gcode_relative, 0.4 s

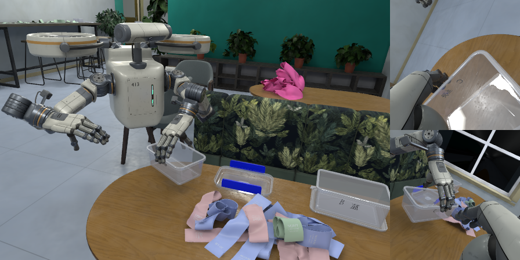R 479 -272 188, 2 49 -87, 52 74 43, 96, tips 15 -12 123, 21 106 124, 4 106 125, -13 107 122, -28 104 102. L 546 -12 128, 19 6 -98, -28 96 1, 96, tips 15 23 117, 22 -118 117, 5 -116 120, -12 -116 116, -28 -109 99. Camera 1313 -322 566, -83 41 -39, 43 90 4

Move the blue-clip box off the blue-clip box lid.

T2 G91 G1 X-21.9 Y-60.0 Z-31.7 A-0.4 B0.2 C-5.1 S96.0
